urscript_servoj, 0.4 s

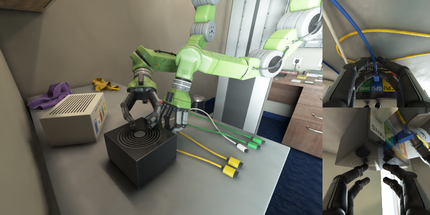R joints 0 0 32 69 61 -75 -120, 647 -55 117, 57 57 -59, -71 71 0, 32, tips 19 -25 147, 18 23 147, -18 24 146, -18 -24 147. L joints -32 5 27 70 20 -99 -34, 548 -42 41, 38 -3 -92, 10 99 1, 0, tips 19 8 146, 18 -8 146, -18 -11 143, -18 11 143. Torso joints 748. Base. Camera 872 231 325, -67 -62 -41, -68 74 -2
servoj([0.0028, 0.0014, 0.5514, 1.2085, 1.0608, -1.3043, -2.1018]) # right
rq_move(190) # right
set_thumb([0.019, -0.025, 0.147]) # right
set_index([0.018, 0.023, 0.147]) # right
set_middle([-0.018, 0.024, 0.146]) # right
set_ring([-0.018, -0.024, 0.147]) # right
servoj([-0.5519, 0.0911, 0.4651, 1.2284, 0.3570, -1.7248, -0.6012]) # left
rq_move(255) # left
set_thumb([0.019, 0.008, 0.146]) # left
set_index([0.018, -0.008, 0.146]) # left
set_middle([-0.018, -0.011, 0.143]) # left
set_ring([-0.018, 0.011, 0.143]) # left
set_torso([0.748])
set_base([0.000, 0.000, 0.0000])

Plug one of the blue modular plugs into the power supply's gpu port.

servoj([-0.0002, -0.0035, 0.5376, 1.2018, 1.0472, -1.2899, -2.1160]) # right
rq_move(186) # right
set_index([0.018, 0.025, 0.148]) # right
set_ring([-0.018, -0.024, 0.146]) # right
servoj([-0.5392, 0.1320, 0.4530, 1.1928, 0.3539, -1.7098, -0.6163]) # left
set_index([0.018, -0.008, 0.147]) # left
set_middle([-0.018, 0.005, 0.135]) # left
set_ring([-0.018, -0.005, 0.135]) # left
set_base([0.000, 0.000, -0.0001])
